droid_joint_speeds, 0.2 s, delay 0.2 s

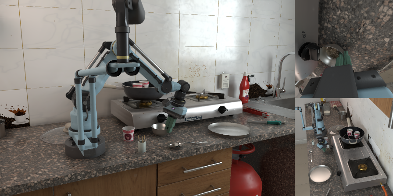R joints 4 38 132 8 105 -35, 386 3 846, -25 15 -96, 50 -83 -26, 5. Camera -222 -1024 1245, 43 88 -21, 90 -44 0

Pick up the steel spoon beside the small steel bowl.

[0.57, -0.35, 0.16, 0.73, -0.35, -0.70, 1.00]
